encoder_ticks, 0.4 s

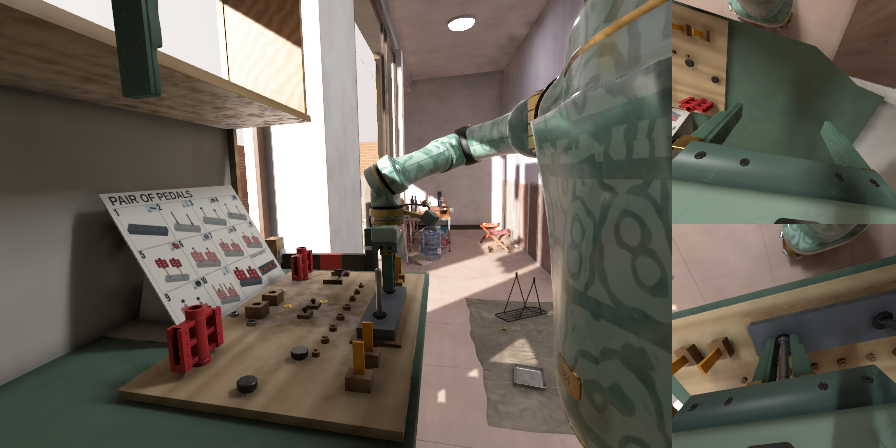R joints 99 74 -105 131 106 -93 87, 371 -313 859, 0 0 -100, 4 100 0, 18. L joints 136 51 -99 101 163 -131 99, 460 268 1141, 0 0 -100, 0 100 0, 110. Torso joints 268. Base. Camera 299 397 1078, 24 -96 -13, -97 -24 -5
3170,2894,852,3533,3256,996,3040,18,3595,2632,917,3199,3900,562,3169,110,268,0,0,2048

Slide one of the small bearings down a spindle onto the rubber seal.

3171,2895,852,3534,3257,995,3039,32,3595,2632,917,3199,3900,562,3169,110,268,0,0,2048
